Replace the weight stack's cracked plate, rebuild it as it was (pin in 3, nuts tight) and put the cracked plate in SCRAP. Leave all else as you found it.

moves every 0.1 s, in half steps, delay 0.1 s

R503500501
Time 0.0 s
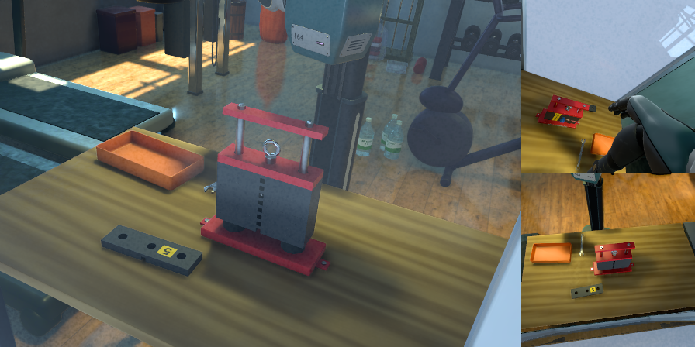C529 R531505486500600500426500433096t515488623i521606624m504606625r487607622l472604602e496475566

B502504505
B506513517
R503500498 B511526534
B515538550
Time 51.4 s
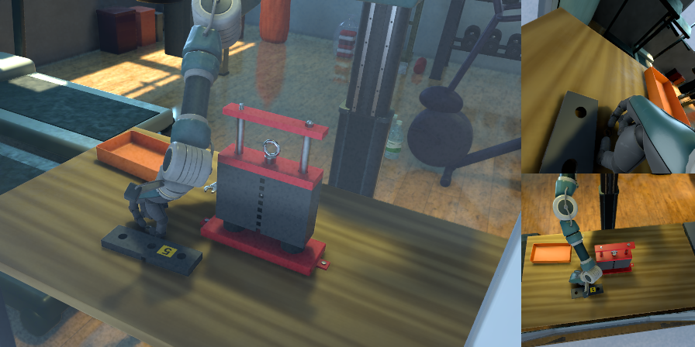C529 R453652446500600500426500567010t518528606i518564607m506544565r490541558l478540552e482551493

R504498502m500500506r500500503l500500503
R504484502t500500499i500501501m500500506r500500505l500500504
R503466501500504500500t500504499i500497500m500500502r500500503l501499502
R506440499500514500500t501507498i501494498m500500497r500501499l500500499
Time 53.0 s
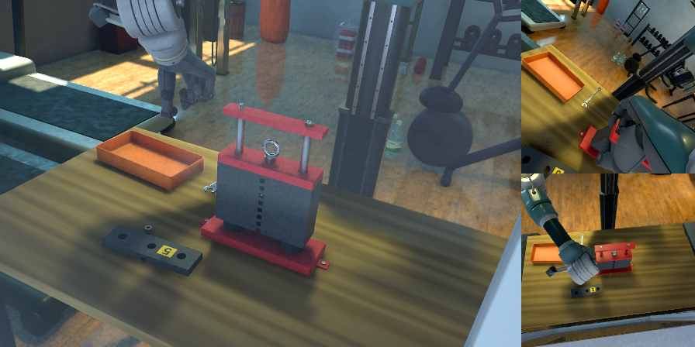C529 R475580441498600499556502583012t517528606i517566608m507544574r490540566l479539559e461510498

R614458485501614497500
R627480480501614497500
R633496478499612498500
R633508478499602498500
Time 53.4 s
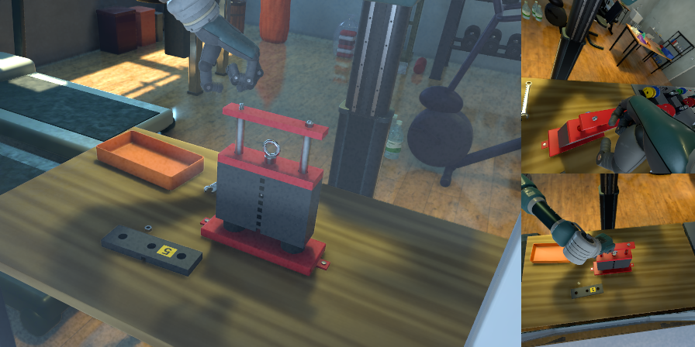C529 R495573438498600500597502525012t517528606i517566608m507544574r490540566l479539559e456509506

R623512477496590498500
R602514478496572498500e506474487
R579514483496552498500e511472479
R549518491498532497500e510486482
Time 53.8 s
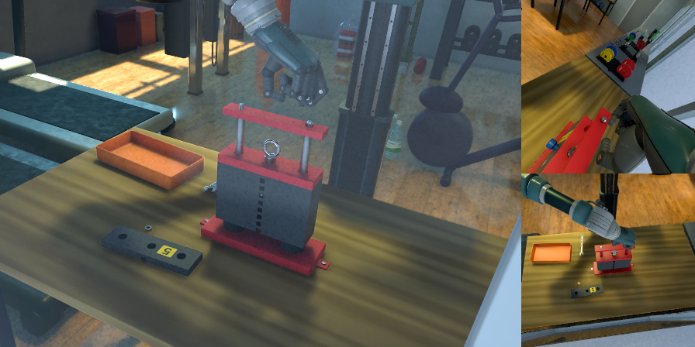C529 R519575434498600501592502461012t517528606i517566608m507544574r490540566l479539559e455505507

R524520497499516498500
R509512499
hold
hold
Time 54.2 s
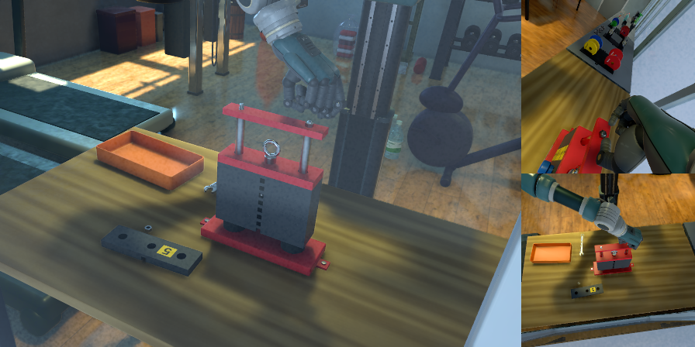C529 R526578432499600500585501448012t517528606i517566608m507544574r490540566l479539559e457503504

hold
R503506501
R503514501
R503520501
R503518501
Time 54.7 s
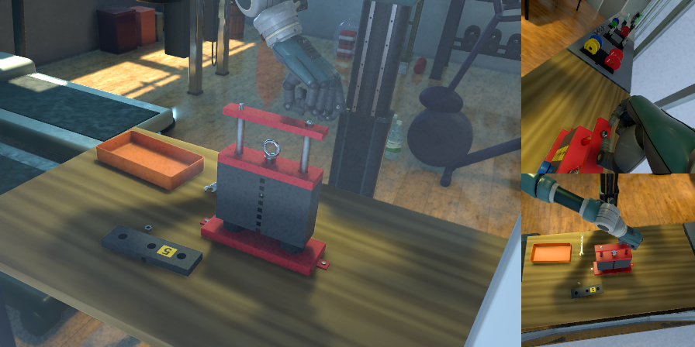C529 R526579432499600500585501448012t517528606i517566608m507544574r490540566l479539559e457504504

R503510501
hold
hold
R503498501500498500500t500502500i500497500
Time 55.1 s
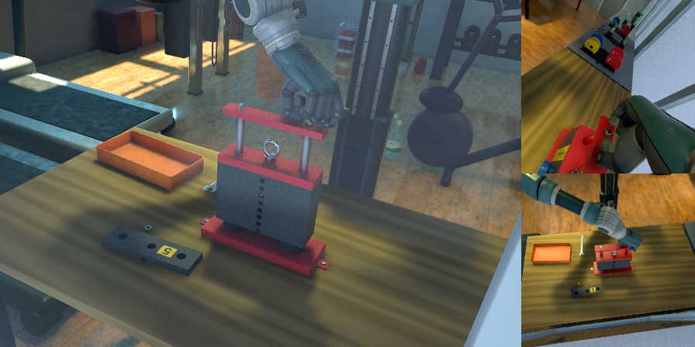C529 R526582432499600500585501448012t517528606i517566608m507544574r490540566l479539559e457505503

R503498501500496500500t500505500i500495500
R503500501500494500500
R503500501500492500500i500495500
R504500502500490500500i500495500
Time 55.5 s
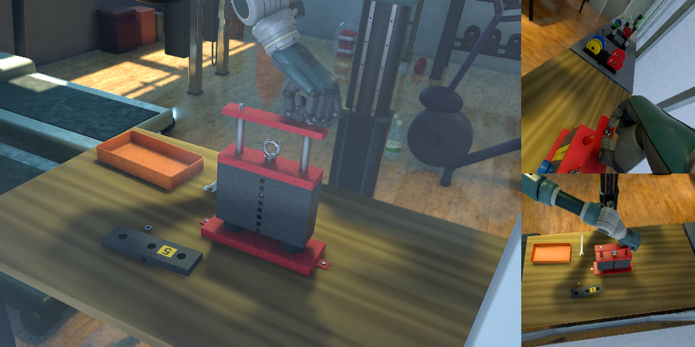C529 R526582432499600500587501451005t517532606i518562608m507544574r490540566l479539559e457506503

R504498502498490501500t500501500i501495500
R503498501500488500500t500502500i500499500
R503500501500486500500t500503500i500500499
R503500501500478500500t500503500
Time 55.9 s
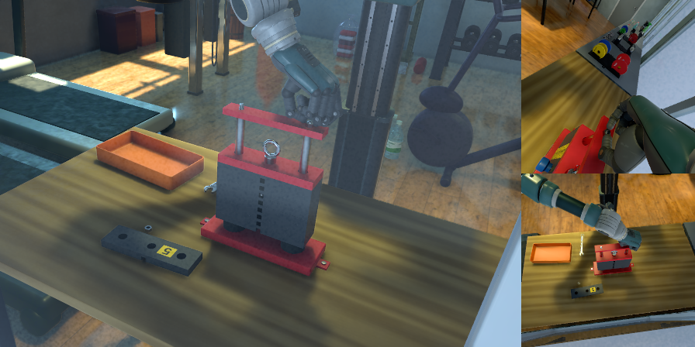C529 R526582432499600500591501459002t517535606i518559608m507544574r490540566l479539559e457508503

R504500502500468500500t500500499i500497499
R504500502500448500500t500504497i501493497m500500498r500500498l500500498
R506500501501428502500t501508495i502489495m500500497r500500497l501500497
R504502502501406502500t501510495i502488494m500500497
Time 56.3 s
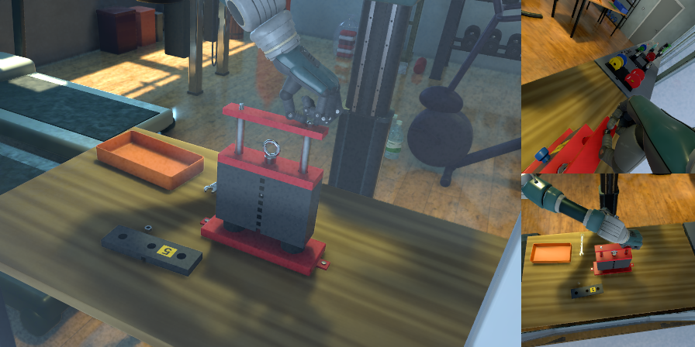C529 R526582432499600500599501487002t517534606i518559608m507544573r490540565l478539558e459511500

R504502502500388500500m500500497r500500497l501501497
R504502502500380500500m500500497r500500497
R503502501498380501500m500500497l500500498
R501502502499380503500m500500497r500500497l500500498
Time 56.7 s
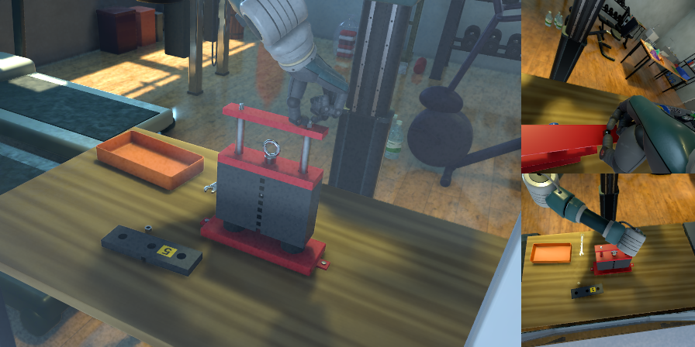C529 R526582432500600500578500563002t516534606i518558608m507544569r491540561l479540555e471515486

R501502502499378503500
R501502502499378503500t503511494m500500497r499501497l500501498
R501502502499380503500e558476461
R501502502499380503500m500500497l500501498e549450469
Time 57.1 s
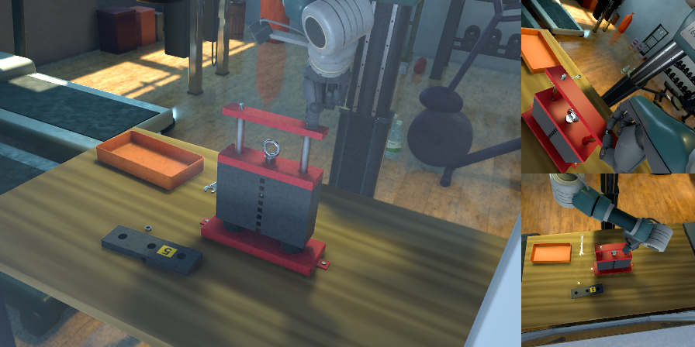C529 R527582433501600499500501600002t516534606i518558608m507544566r490541558l479540553e486513474

R501502502499380503500m500501498r500501499
R499502503499378503500
R498502501499378503500e504456500
R498502501499380503500m500500499r500501499l500501500
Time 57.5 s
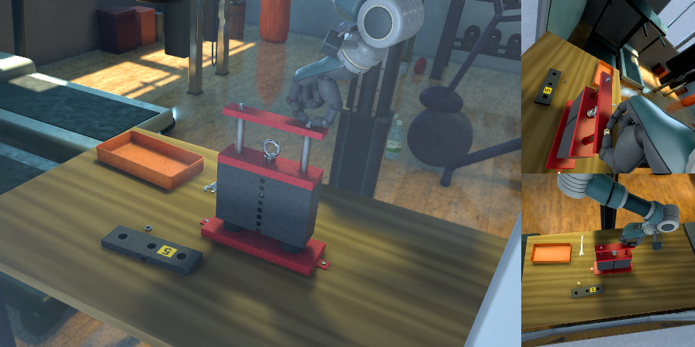C529 R526581433500600500422500563002t517534606i518558608m507545563r490542557l478541551e493504470

R498502501500380500500e475468516
R500502500500380500500
R500502500500380500500e454472531
R500504500500378500500e427498548
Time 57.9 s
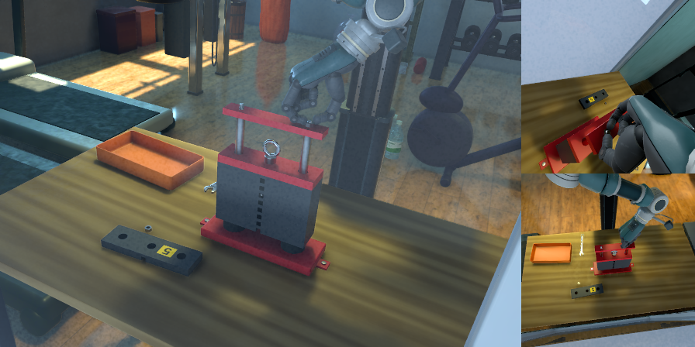C529 R526581433500600500402500480002t517534606i518558608m507545562r490542556l478542551e489496473

R502504499500378500500
R502502499500380500500
R502502499500380500500
R504504500500380500500
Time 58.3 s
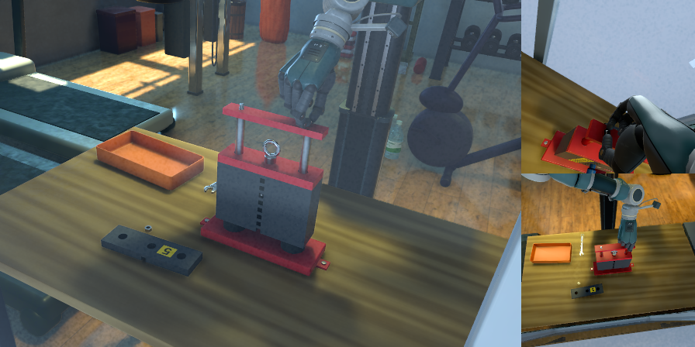C529 R526581432499600500453500412002t517534606i518558608m507545562r490542556l478542551e474492484

R503502501499388498500
R503502501499428498500
R504502502499472498500
hold
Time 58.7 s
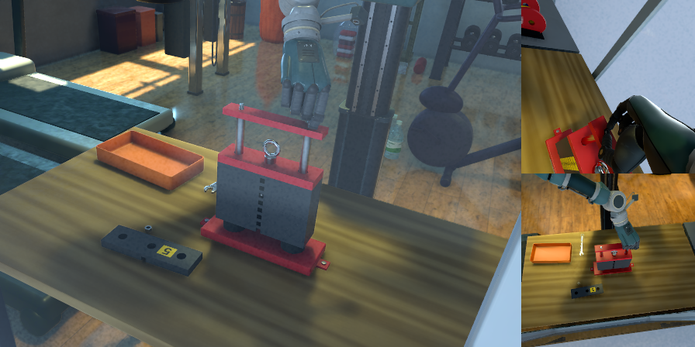C529 R525581432498600499516500401002t518534606i518558608m507545562r490542556l478542551e465487496

hold
R505502504502506499500t501508496i501492496
R505502504502512499500t500503499i500497499e496518500
R505504504500526500500t500499500i500501500e492534498
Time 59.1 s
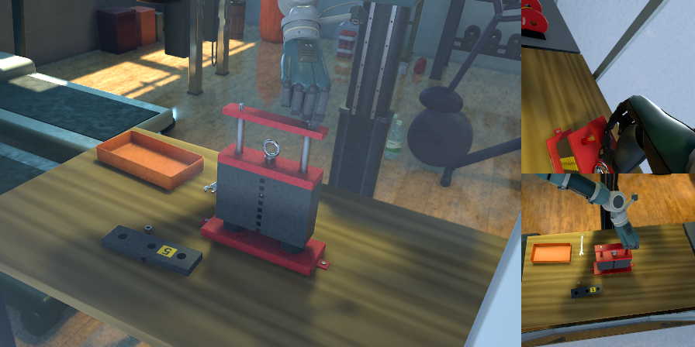C529 R525581432498600500515500401002t517534606i518558608m507545562r490542556l478542551e465487496

R505504504499544498500t501498500
R505504504501576497500t501497500i500502500
R504500502502602499500t500497500i500502500
R504500502500616500500t499495500i499507500m500500502r500499501l500499501
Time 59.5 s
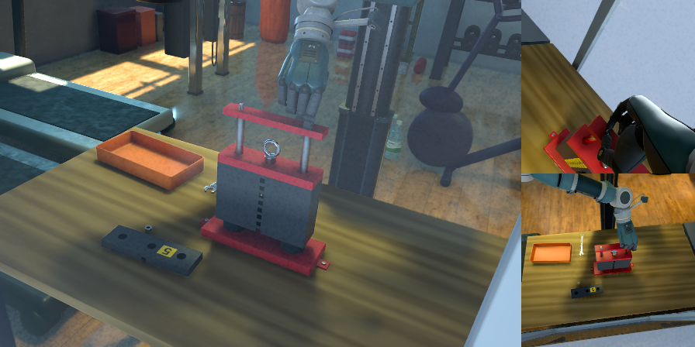C529 R526582433500600500473500404005t518532606i518560608m507545562r490542556l478542551e466494493

R504500502498620501500t500497500m500499506r500497503l500500503e570532430
R504498502498620501500i499504500m500500507r500498506l501498505e571520436
R506498501500620500500t500499501m500500506l500499503
R506500501501620502500m499500506r500500503l501498505
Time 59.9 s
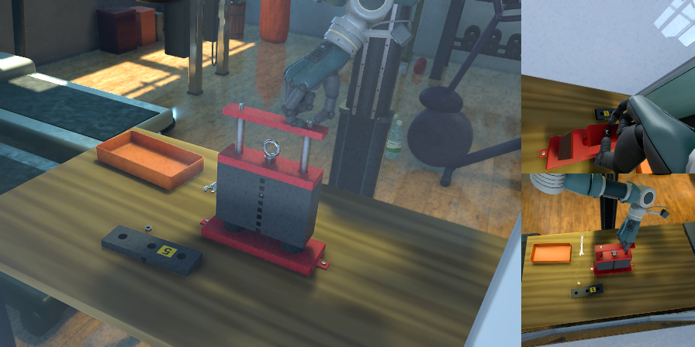C529 R526582433500600499409500458011t518529606i517566608m507544569r490540561l478540555e479500479

R504502502501618502500r500500502l501498503
R504498502500618500500r500500502l501499503
R504498502500618500500m500500501r500500502
R504498500500616500500r500500502e534472479
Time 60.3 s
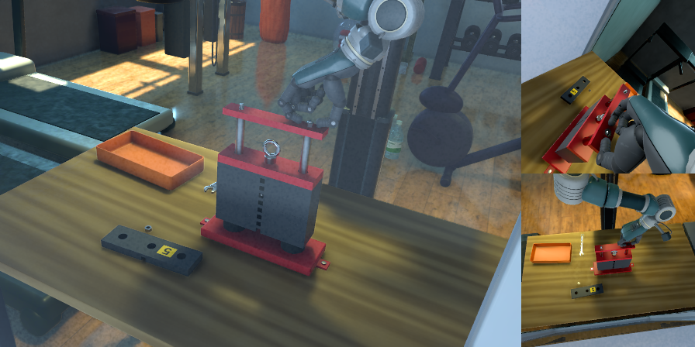C529 R526582433500600500410500543012t517528607i517566608m506544573r490540564l479539559e489510472

R504500500500616500500l500500501
R503494498498618501500r500500501
R501500502499618498500
R499500498499616498500e461518524
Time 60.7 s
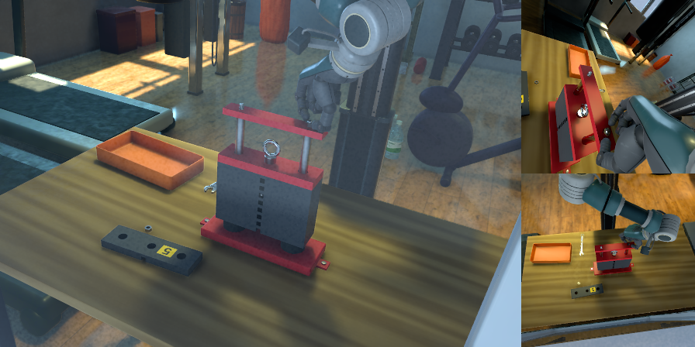C529 R527582433499600500474500597012t517528607i517566608m506544574r490540565l479539560e492509471

R500500500500616500500
R500498500498618501500
R503500501498618501500
R501500502497618499500e421516566
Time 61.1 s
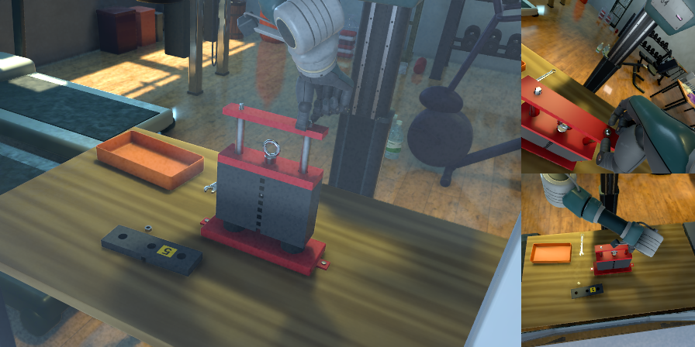C529 R526582432499600500557501582012t517528607i517566608m506544574r490540566l479539560e481513477

R501500502497616499500
R500500500497616499500
R503498501497616499500
R503498501497608499500
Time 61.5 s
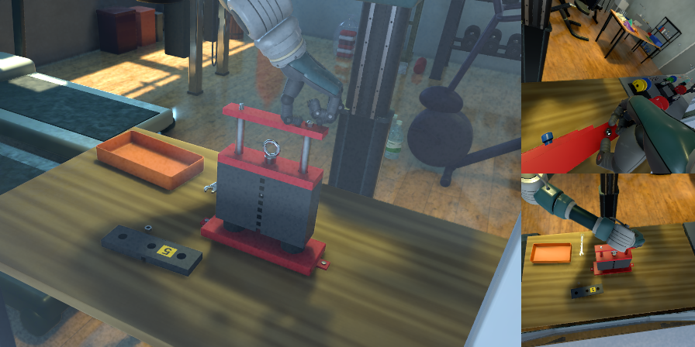C529 R526582432499600500599501510012t517528607i517566608m506544574r490540566l479539560e465514492

R506498501497596499500e467444545
R506498501497574499500e487428520
R506498501499538498500e497450507
R504500502
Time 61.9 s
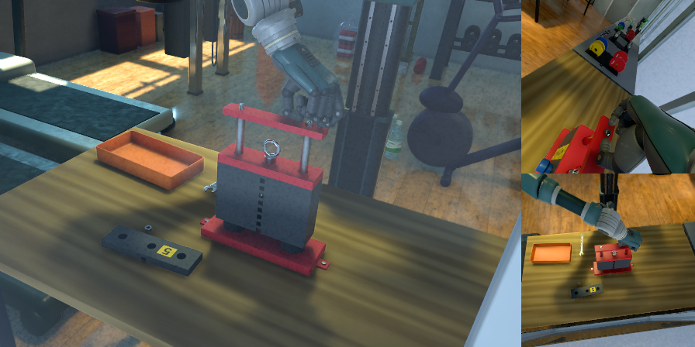C529 R526582432499600500586501449012t517528607i517566608m506544574r490540566l479539560e458501502

hold
hold
hold
R504500502498498501500t500502500i500497500
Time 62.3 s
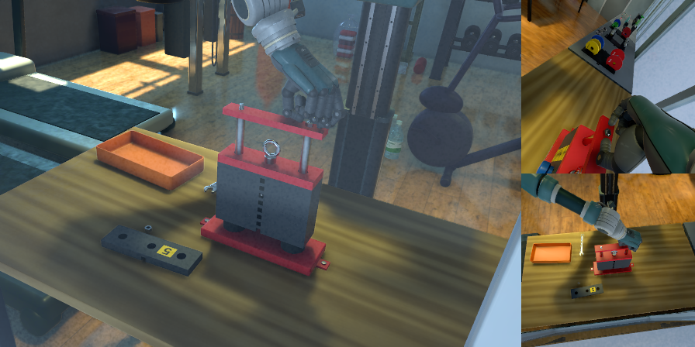C529 R526582432500600500586500449012t517528607i517566608m506544574r490540566l479539560e458500502

R504500502498496501500t500505500i501495500
R502500503500494500500i501495500
R501500502500492500500i501494500
R503500501501490502500i500494500
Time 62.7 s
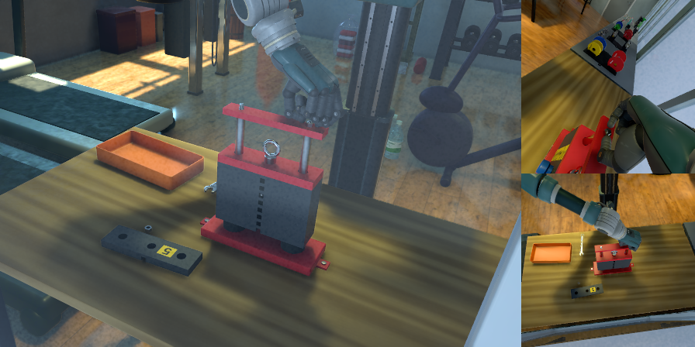C529 R526582432499600500588500452005t517532607i518562608m506544574r490540566l479539560e458501502

R504498500501490502500t500501500i500494500
R504500502500488500500t500502499i500500499
R502500503500486500500t500503500
R502500503500478500500t500499500i500498499
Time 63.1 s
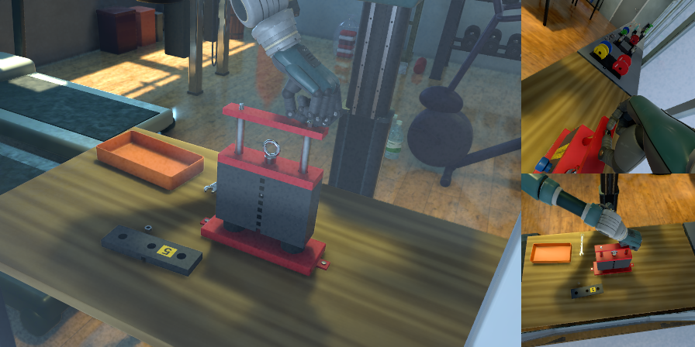C529 R526582432499600500592501460002t517534606i518559608m506544574r490540566l479539560e458503501

R503500501500468500500t501501499i501493498m500500499r500501499l500500499
R503500501500448500500t500502498m500500497r500501498l500500498
R503502501501428502500m500500497r500500497l501500497
R501502502501406502500i501494497m500500497r500500497
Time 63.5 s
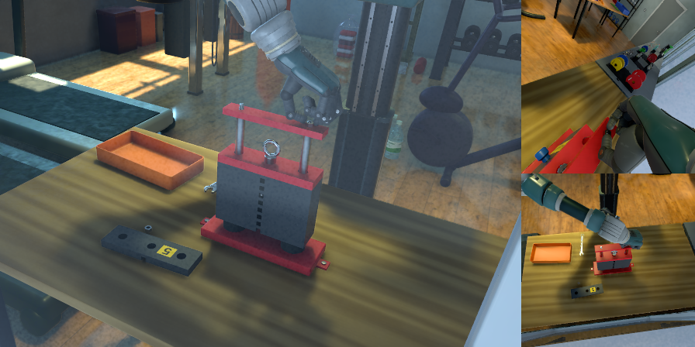C529 R526582432499600500599501489002t517534606i518558608m506544572r490541564l479539558e460508499

R501502502500388500500t501504498i501493497m500500497r500500497l501501497
R503502501500380500500t501505498m500500497r500500497
R503502501500380500500t501505497i501492496m500500497l500500498
R503502501499380503500t501506497i502492496m500500497r500501498l500500498
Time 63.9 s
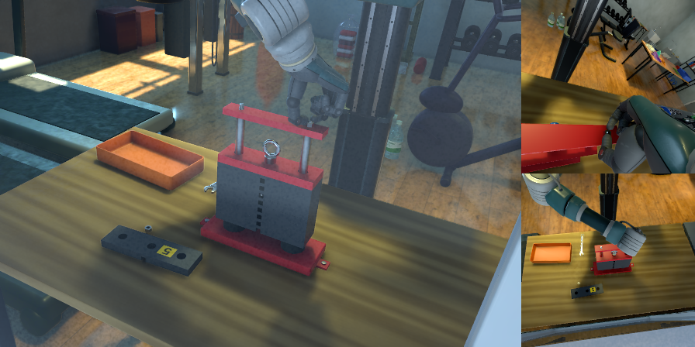C529 R526582433500600499576500565002t518534606i518558608m506544568r490540560l479540555e472513485

R501502502499380503500t501507497i502491496m500500497r500501498e579486441
R501502502499380503500r500501498l500501498
R501502502499380503500m500501498r499501498
R501502502499380503500
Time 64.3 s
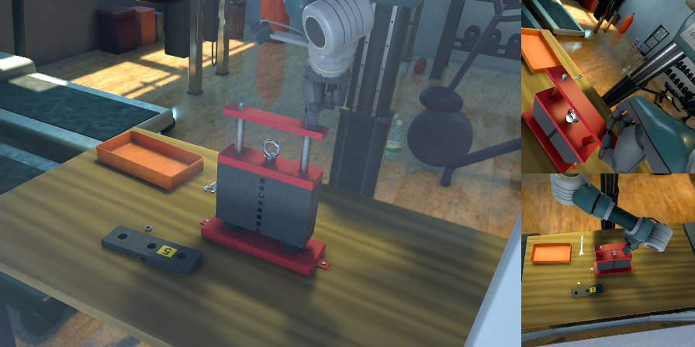C529 R526582433501600499499501600002t518534606i519557608m506544565r490541558l479540553e487510474

R501502502499380503500t501507496m500501498r499501498l500501499
R501502502499378503500
R501502502499378503500e506456499
R501502502499380503500
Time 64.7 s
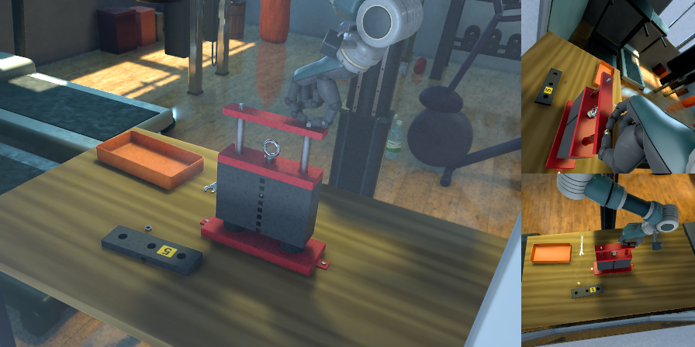C529 R526581433501600500422501563002t518534606i519557608m506545563r490542556l478541552e492505470

R503502501499380503500
R503502501500378500500
R501504502500378500500e454470531
R501504502500378500500e433484544
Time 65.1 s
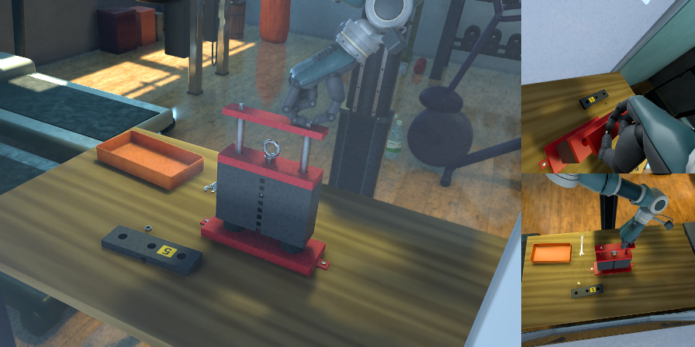C529 R526581433500600500402500480002t518534606i519557608m506545563r490542556l478541552e489495473

R503504501500380500500
R504504502500380500500
R504504502500378500500
R504504502500378500500e440468571
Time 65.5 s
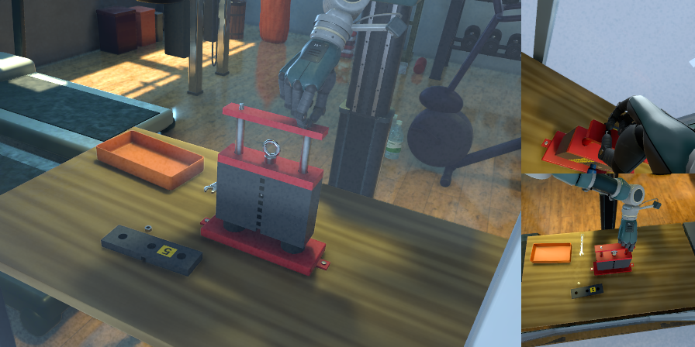C529 R526581432499600501453500412002t518534606i519557608m506545563r490542556l478541552e475490483

R504504502499386498500
R502502503499428498500
R503502505499472498500
hold
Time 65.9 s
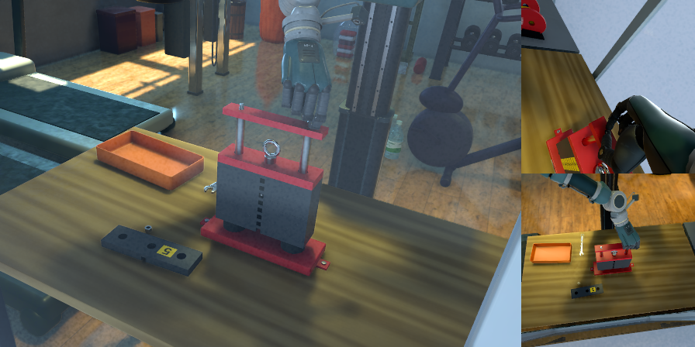C529 R526581432499600500516500401002t518534606i519557608m506545563r490542556l478541552e467484495

hold
R503504505500504500500t501505497i501494497r500501500
R501504506500510500500t500502499i500498499r500501500e492518503
R501504506500526500500t500499500i500501500r500499500e485540502
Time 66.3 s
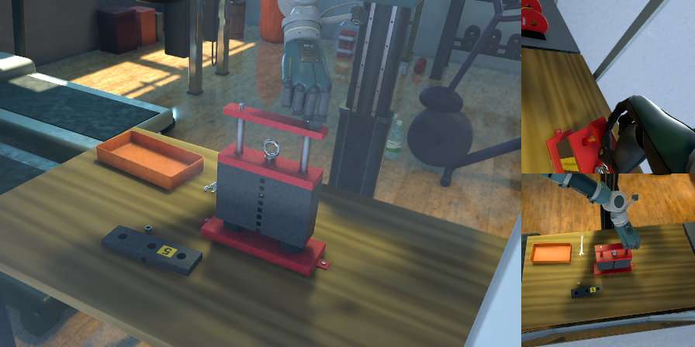C529 R526581432498600500515500401002t518534606i520557608m506545563r490543556l478541552e466484495

R501504506502544499500t500498500r500499500e486558497
R503504505501576497500t500497501i500502500
R505502504499602498500t500497500i500502500
R507498503498614501500t500494501i499507499m500499502r500500501l500499501
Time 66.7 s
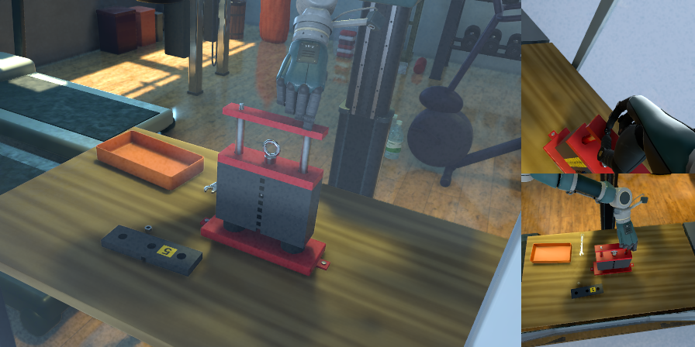C529 R525582433500600500473500404006t518532606i519560609m506545563r490542556l478541552e465494493

R507498503501618502500t500497500i499507499m500499506r500499504l500499504e573530428
R507500503500620500500i499505499m500498507l500499503e573524435
R506498501498620501500i499501500m500499507r500499507
R504498502498618501500i499499500m500500506l501498503
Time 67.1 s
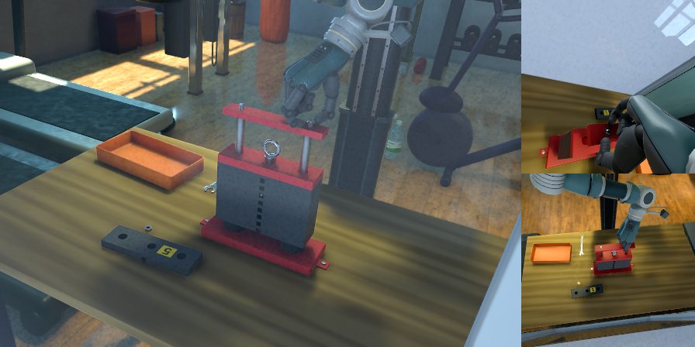C529 R526582433500600500409500458012t518528607i518567607m506543569r490541560l478540555e479501479

R504500502501618502500r500500504
R506500501501618502500r500500502l501499503
R506500501500618500500
R504500500500616500500e535460480
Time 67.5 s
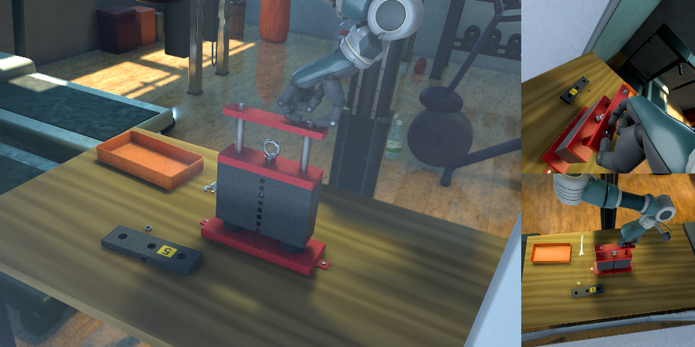C529 R526582433500600500410500543012t518528606i517566608m506543574r490540565l479538558e489510472

R503500501500616500500l500501501e527440483
R504494495497618502500
R503500501500618500500
R500498500499618498500
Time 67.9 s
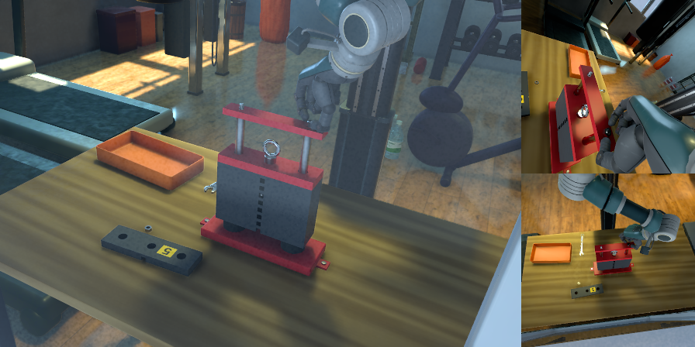C529 R527582433499600500485500599011t518528606i517566608m506543574r490540566l479539559e491508471

R498498501499616498500
R500498500498616501500
R501500502498616501500
R503500501497618499500
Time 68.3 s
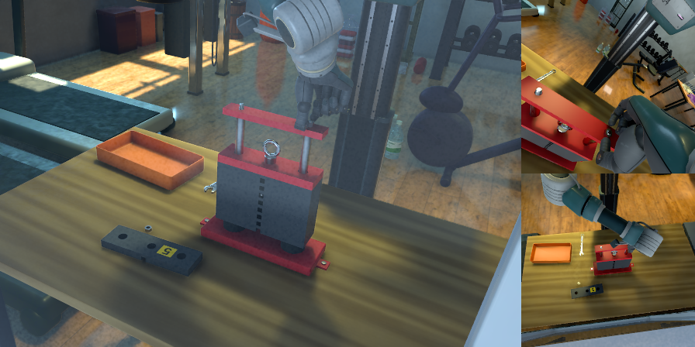C529 R526582432499600500557501582011t518528606i517566608m506543574r490540566l479539559e482510477

R501500502499618498500
R500498500499618498500
R503498501497614499500
R504498502498602501500
